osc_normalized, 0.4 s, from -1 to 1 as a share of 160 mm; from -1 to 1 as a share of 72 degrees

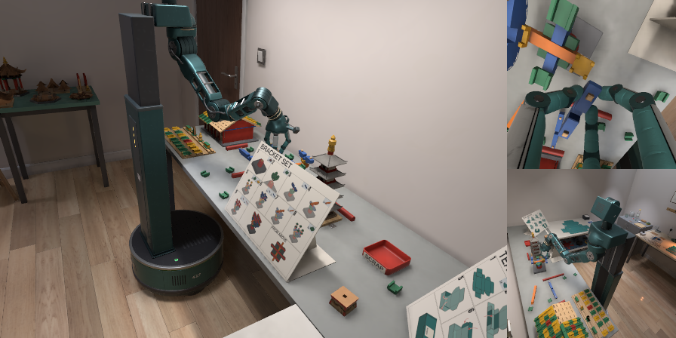R 275 -500 175, 4 0 -100, -97 23 -4, 22, tips 0 -21 153, 16 9 152, -16 10 152. Base. Camera -503 -1500 729, 50 74 -45, 84 -53 5

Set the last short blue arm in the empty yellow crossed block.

[0.071, -0.298, 0.009, -0.005, -0.004, 0.009, 0.90, 0.000, 0.000, 0.000, 0.006, 0.000, 0.002, 0.000, 0.000, 0.000, 0.000, 0.000, 0.000]
